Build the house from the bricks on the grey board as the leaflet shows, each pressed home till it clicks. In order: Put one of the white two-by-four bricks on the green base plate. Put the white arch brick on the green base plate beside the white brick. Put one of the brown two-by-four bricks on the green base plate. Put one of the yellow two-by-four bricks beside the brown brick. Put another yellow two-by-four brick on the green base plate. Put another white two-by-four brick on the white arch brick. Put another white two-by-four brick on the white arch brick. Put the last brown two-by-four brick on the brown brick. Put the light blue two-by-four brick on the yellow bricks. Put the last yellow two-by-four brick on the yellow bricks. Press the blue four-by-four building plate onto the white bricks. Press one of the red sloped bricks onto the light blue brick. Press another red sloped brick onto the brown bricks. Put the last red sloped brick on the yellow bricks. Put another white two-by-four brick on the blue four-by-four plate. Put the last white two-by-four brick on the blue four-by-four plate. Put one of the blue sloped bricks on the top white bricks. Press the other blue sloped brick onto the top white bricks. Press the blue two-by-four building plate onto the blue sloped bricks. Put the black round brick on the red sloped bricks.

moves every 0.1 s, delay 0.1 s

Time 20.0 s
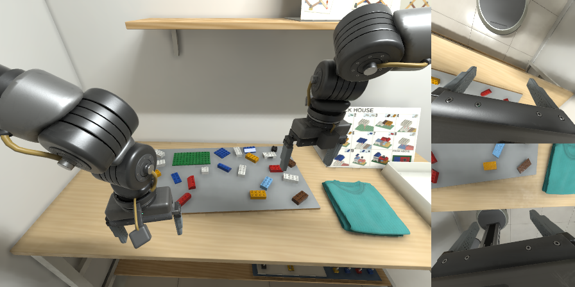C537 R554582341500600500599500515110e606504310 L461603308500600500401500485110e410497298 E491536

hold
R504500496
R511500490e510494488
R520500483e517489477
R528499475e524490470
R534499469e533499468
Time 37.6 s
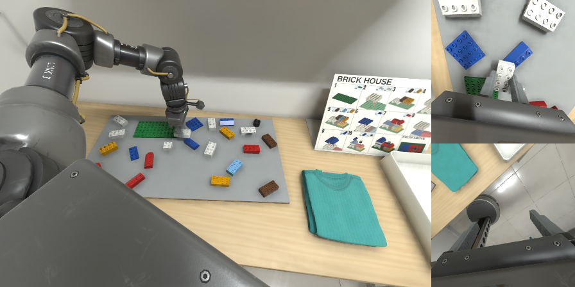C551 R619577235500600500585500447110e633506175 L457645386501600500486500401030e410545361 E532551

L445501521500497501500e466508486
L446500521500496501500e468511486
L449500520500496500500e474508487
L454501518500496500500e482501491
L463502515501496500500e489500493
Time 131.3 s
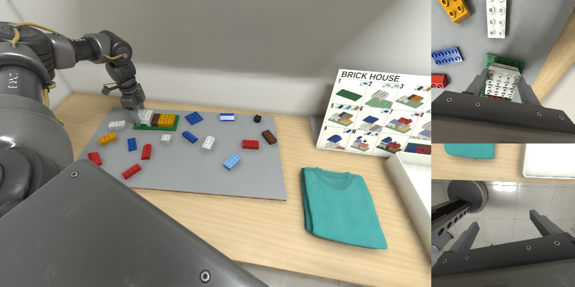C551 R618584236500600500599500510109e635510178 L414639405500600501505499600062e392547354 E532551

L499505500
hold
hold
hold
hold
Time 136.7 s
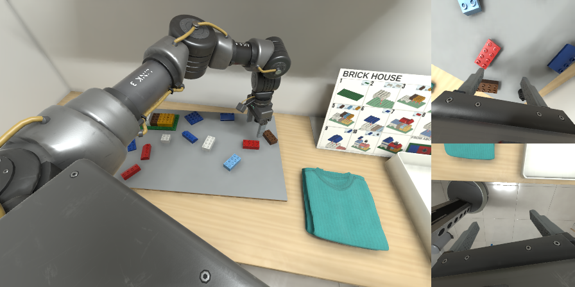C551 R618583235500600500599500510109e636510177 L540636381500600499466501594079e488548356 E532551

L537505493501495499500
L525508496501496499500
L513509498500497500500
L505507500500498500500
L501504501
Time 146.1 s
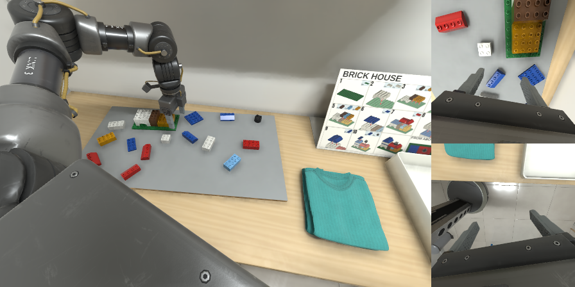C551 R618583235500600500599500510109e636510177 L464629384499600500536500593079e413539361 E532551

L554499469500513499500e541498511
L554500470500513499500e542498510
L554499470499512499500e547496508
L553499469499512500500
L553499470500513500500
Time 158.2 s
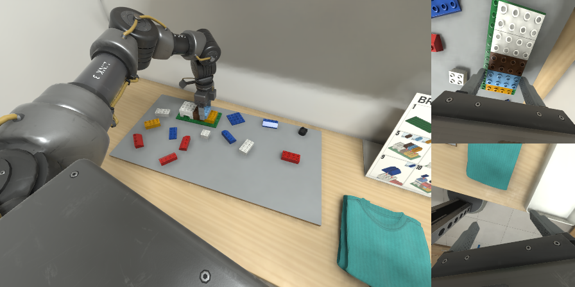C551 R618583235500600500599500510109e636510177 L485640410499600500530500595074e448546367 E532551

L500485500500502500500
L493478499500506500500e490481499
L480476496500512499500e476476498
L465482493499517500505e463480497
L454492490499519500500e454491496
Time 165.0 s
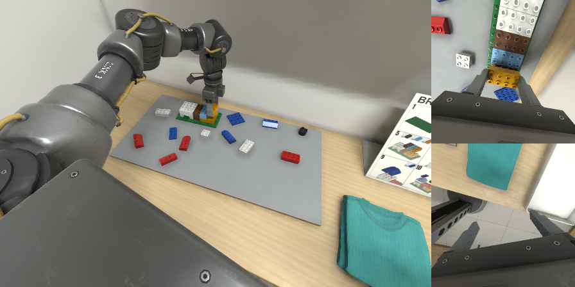C551 R618583235500600500599500510109e636510177 L493634407499600500531501595062e453547367 E532551

L498511501
L498510501
L499508501
L500507500
L500511500
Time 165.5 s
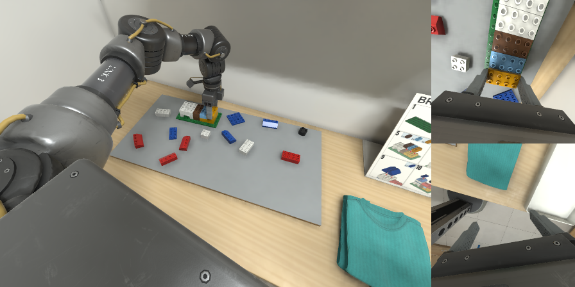C551 R618583235500600500599500510109e636510177 L493639408500600500530501595062e453550367 E532551

L500516499
L500516500500500500500
L499513500
L499507500
L499502500
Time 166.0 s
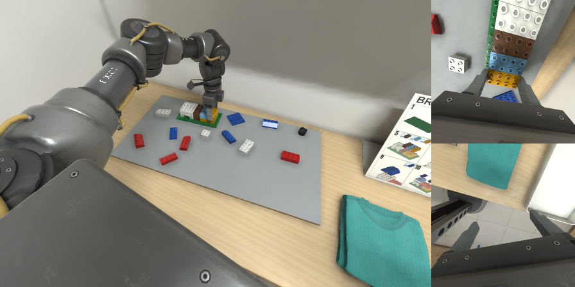C551 R618583236500600500599500510109e636510178 L493640409500600501530499595062e453551368 E532551

L499501500
hold
hold
L500501499500500500512
hold
hold
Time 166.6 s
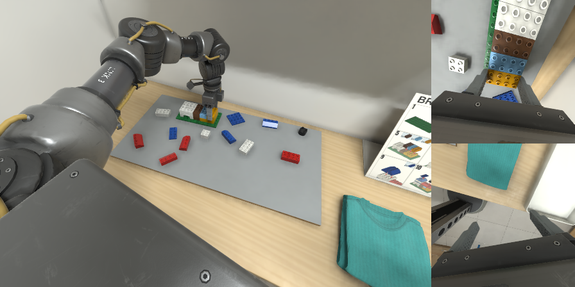C551 R618583235500600500599500510109e636510177 L493640408500600500530500595069e452551367 E532551

hold
L500499500
L500495500
L500490500
L502485500500504500500
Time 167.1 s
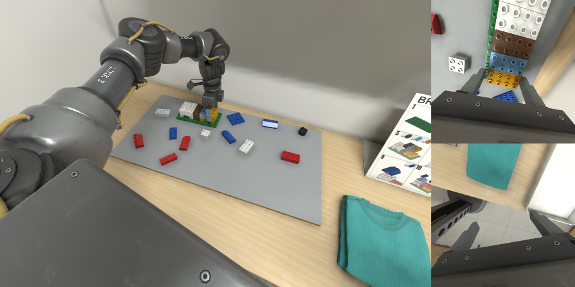C551 R618583235500600500599500510109e636510177 L493639408500600500530500595074e452550367 E532551

L506483500500509500505
L515486500500515500500e517486497
L523492500500518500500e527491495
L528497501500520500500
L528501501500520500500
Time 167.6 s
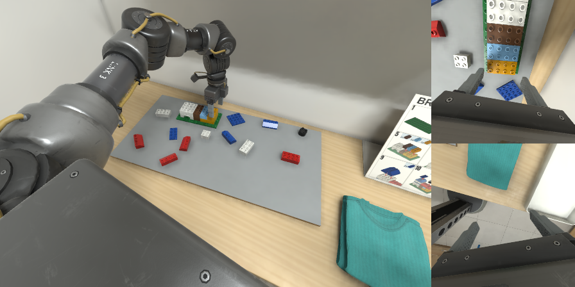C551 R618583235500600500599500510109e636510177 L500634408500600500550500587079e461546366 E532551

L527501501500520500500
L527502500500520500500
L526504500500519500500
L525507500500519500500
L522510500501520500500
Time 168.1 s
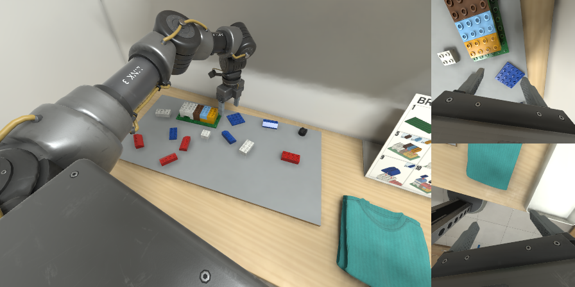C551 R618583235500600500599500510109e636510177 L513635408500600500576500565079e478548361 E532551

L516511500501520499500
L509511500500518499500
L503509501500515500500
L500507501500509500500
L500504500500504500500
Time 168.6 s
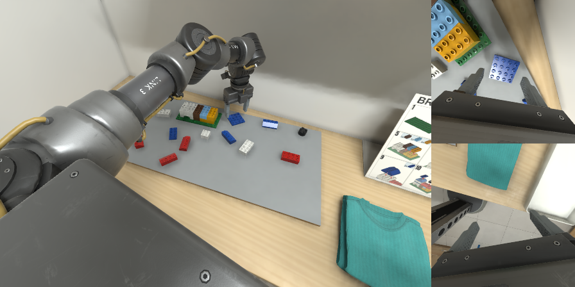C551 R618583235500600500599500510109e636510177 L519640408500600500592500539079e484552358 E532551

hold
hold
L500500500
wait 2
L500509500
L501517500
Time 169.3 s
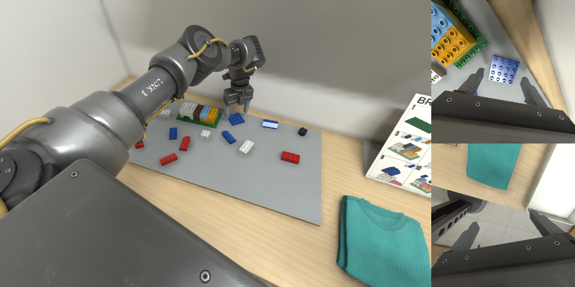C551 R618583235500600500599500510109e636510177 L519640408500600500593500537079e484553358 E532551

L501520500
L500515501
L500509500
L500503500
hold
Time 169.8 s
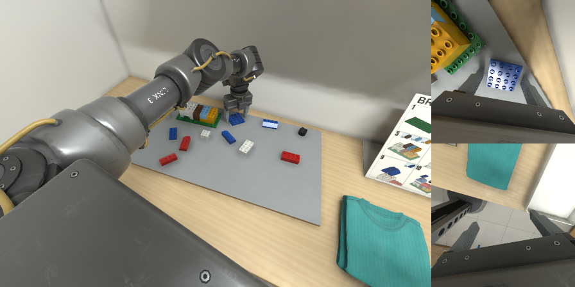C551 R618583235500600500599500510109e636510177 L519648408500600500593500537079e486558357 E532551

L499500500500500500460
L500500500500500500460
L500501500500500500460
hold
L500500500500500500460
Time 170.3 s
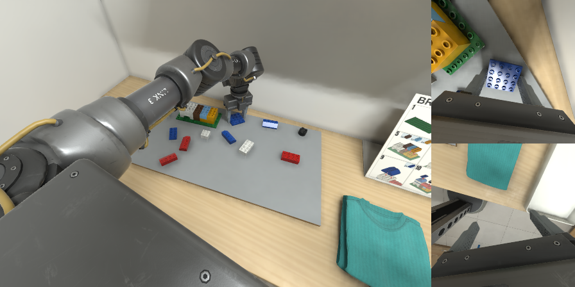C551 R618583235500600500599500510109e636510177 L519648408500600500593500537063e486558357 E532551

L500500500500500500490
L500500500500500500490
L499500500500500500490
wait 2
L500500500
hold
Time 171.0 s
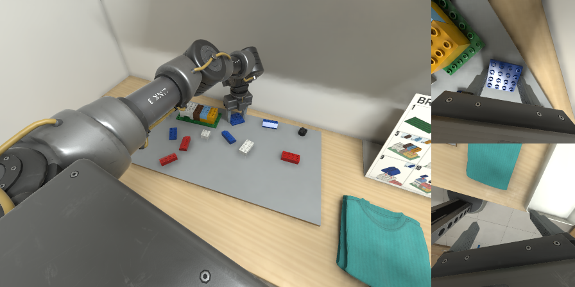C551 R618583235500600500599500510109e636510177 L519648408500600500593500537063e486558357 E532551

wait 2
L500490500500496500500
L498479500500492500500
L491468501501487500500
L481463502500484500500
L466466505500483500500
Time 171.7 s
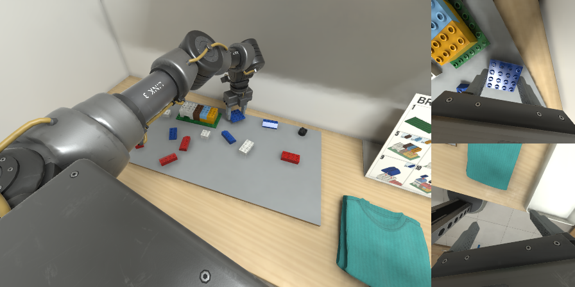C551 R618583235500600500599500510109e636510177 L517639408500600501587500549063e479550360 E532551

L454476507499483500500
L446486508500483500500
L444494508500483500500e447490510
L445499509500484500500e450494507
L446501508499483500500
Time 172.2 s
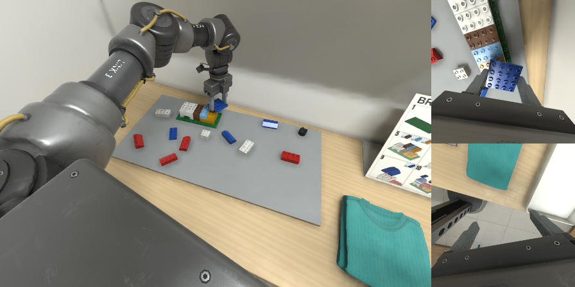C551 R618583235500600500599500510109e636510177 L493630412500600501569499572063e454542366 E532551

L449501508500483500500
L453501507500483500500
L462503506500484500500
L470505504500484501500
L481507503500485501500
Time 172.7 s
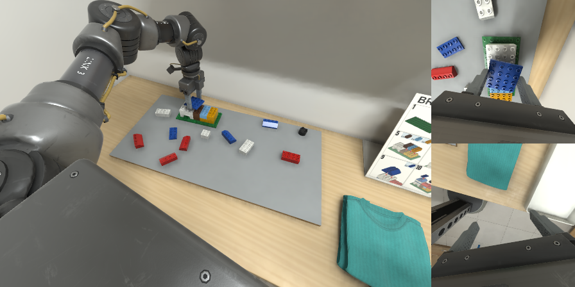C551 R618583235500600500599500510109e636510177 L470631416500600500545500589063e437544367 E532551

L489508502500487500500
L495507501500491500500
L498504500
hold
hold
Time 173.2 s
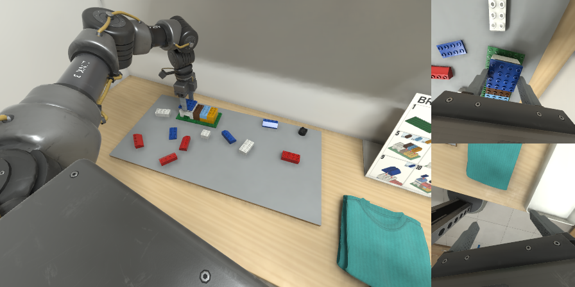C551 R618583235500600500599500510109e636510177 L466634416500600500530500595063e435546367 E532551

hold
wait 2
L501501500500499500500
L501502499
L501504499500499500500
L500505500
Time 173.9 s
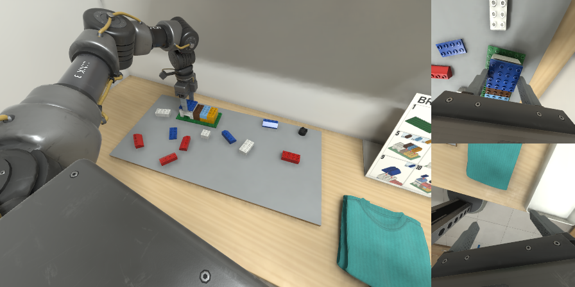C551 R618583235500600500599500510109e636510177 L466635416500600500530500596063e435546367 E532551

L500505500
L500505500
hold
hold
hold
L500502500
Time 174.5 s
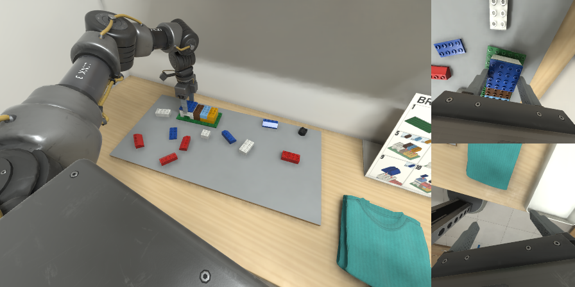C551 R618583235500600500599500510109e636510177 L466636416500600501529500596063e436547367 E532551

L500500500500500500510
L500500500500500500509
hold
hold
L500498500
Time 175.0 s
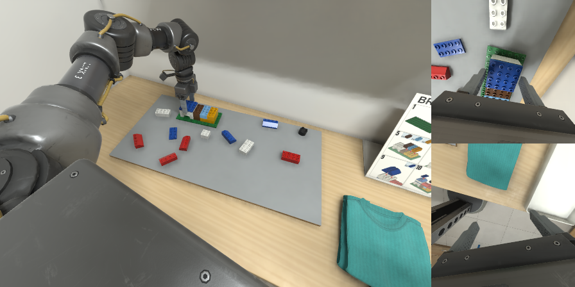C551 R618583235500600500599500510109e636510177 L466636416500600501529500596072e436547367 E532551

L500494500
L500489500
L499490500
L500494499
L500498500
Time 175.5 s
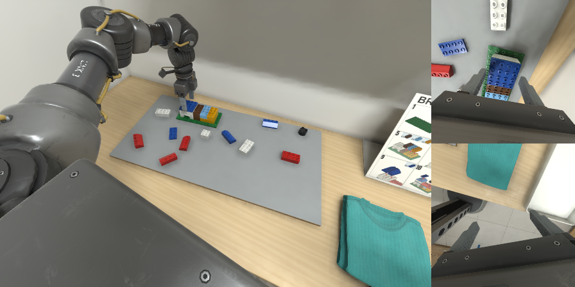C551 R618583235500600500599500510109e636510177 L466632416500600501529500596072e435545367 E532551

L500499500
L500500500500500500466
hold
hold
hold
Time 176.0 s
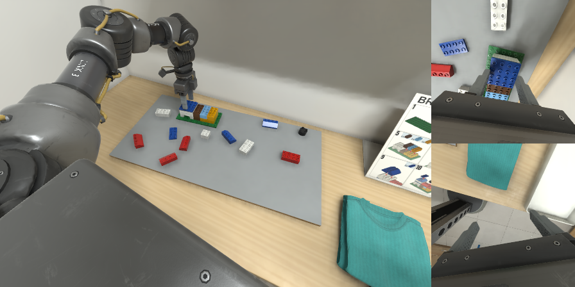C551 R618583235500600500599500510109e636510177 L466632416500600501529500596042e435545367 E532551

hold
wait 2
L500503500
L500507500
L500514500
L500518500
